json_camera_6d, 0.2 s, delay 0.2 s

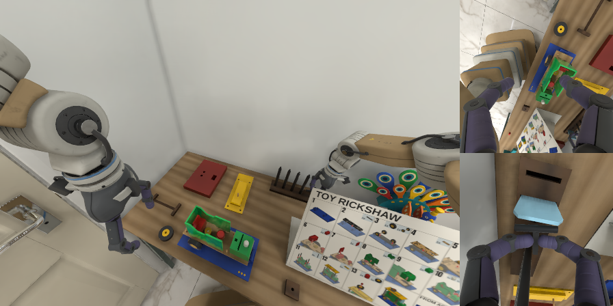R 375 182 704, -16 71 68, -23 65 -73, 5, tips 0 -12 130, 0 9 130. L -182 144 318, 1 75 66, -4 -66 75, 65, tips 0 42 146, 0 -40 147. Base. Head -7 41. Camera 1413, 0 -75 -66
{"right": {"position": [0.375, 0.182, 0.704], "rotation": [0.960, 0.275, -0.057, -0.229, 0.647, -0.727], "gripper": 0.005, "thumb": [0.000, -0.012, 0.130], "index": [0.000, 0.009, 0.130]}, "left": {"position": [-0.182, 0.144, 0.318], "rotation": [-0.999, 0.033, -0.026, -0.041, -0.662, 0.748], "gripper": 0.065, "thumb": [0.000, 0.042, 0.146], "index": [0.000, -0.040, 0.147]}, "base": [0.000, 0.000, 0.000], "head": [-0.125, 0.715]}

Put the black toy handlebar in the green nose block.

{"right": {"position": [0.374, 0.178, 0.693], "rotation": [0.960, 0.275, -0.057, -0.229, 0.646, -0.728], "gripper": 0.000, "thumb": [0.000, -0.011, 0.129], "index": [0.000, 0.007, 0.129]}, "left": {"position": [-0.182, 0.143, 0.318], "rotation": [-0.999, 0.033, -0.026, -0.041, -0.663, 0.748], "gripper": 0.066, "thumb": [0.000, 0.042, 0.146], "index": [0.000, -0.041, 0.147]}, "base": [0.000, 0.000, 0.000], "head": [-0.127, 0.716]}
